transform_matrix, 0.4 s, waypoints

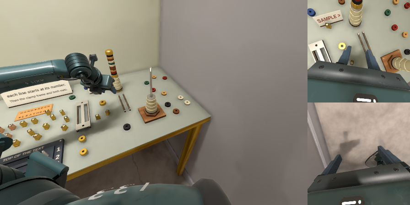R -32 -372 320, -19 -5 -98, -81 58 13, 110. L 464 394 931, 54 12 -84, 22 -98 0, 45. Base. Head 21 42. Camera 107 30 1275, 69 27 -67, 36 -93 0
right matrix: -0.561 -0.806 -0.191 -0.032 -0.815 0.578 -0.046 -0.372 0.147 0.130 -0.981 0.320; gripper: 0.110
left matrix: 0.815 0.220 0.536 0.464 0.185 -0.975 0.120 0.394 0.549 0.002 -0.836 0.931; gripper: 0.045
base: 0.000 0.000 0.000
head: 0.373 0.733

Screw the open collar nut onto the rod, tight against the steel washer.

right matrix: -0.561 -0.806 -0.191 -0.032 -0.815 0.578 -0.046 -0.372 0.147 0.130 -0.981 0.319
left matrix: 0.842 0.219 0.493 0.470 0.187 -0.976 0.114 0.460 0.507 -0.004 -0.862 0.892
head: 0.372 0.731
